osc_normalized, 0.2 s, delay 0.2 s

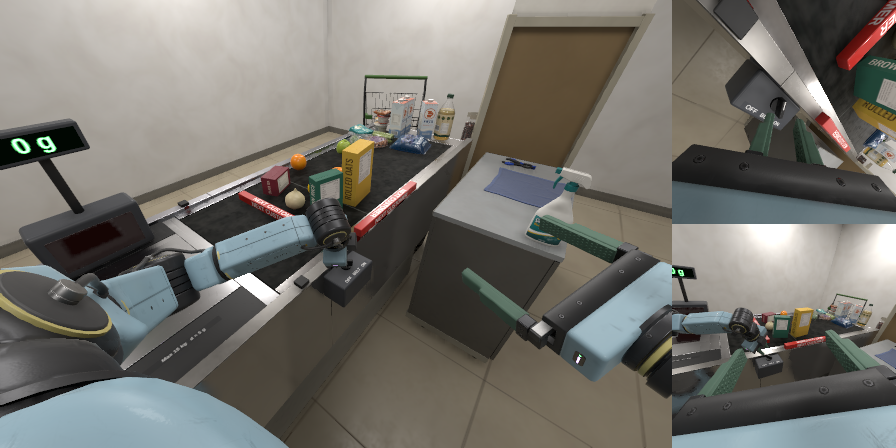R 402 36 338, 47 88 -10, 84 -41 35, 110. L 496 359 83, 49 21 -85, 69 50 52, 28. Camera 89 54 552, 63 50 -59, 62 -78 0

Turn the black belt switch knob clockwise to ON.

[0.000, 0.000, 0.000, 0.000, 0.000, 0.000, -1.00, 0.056, 0.017, -0.101, 0.000, 0.001, -0.007, 0.49]
